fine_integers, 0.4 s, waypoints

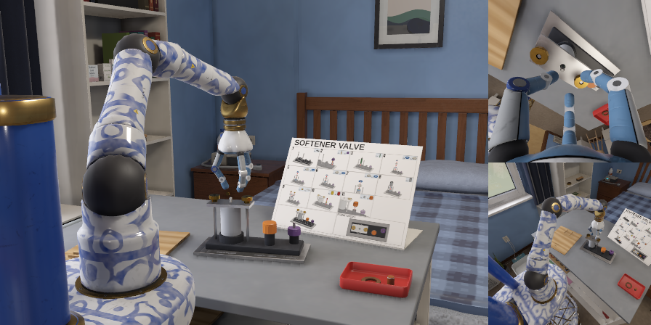R 593 28 188, 0 0 -100, 27 -96 0, 41, tips 0 -28 146, 24 14 146, -25 14 146. Base. Camera -644 -573 510, 89 42 -19, 42 -91 -2
59335,2823,18844,31104,4213,1,4094,0,-2830,14638,2448,1398,14649,-2525,1410,14641,0,0,0

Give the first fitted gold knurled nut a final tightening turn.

59705,436,17895,26876,16214,2,4135,0,-2754,14641,2517,1348,14669,-2514,1404,14646,-1,-1,0
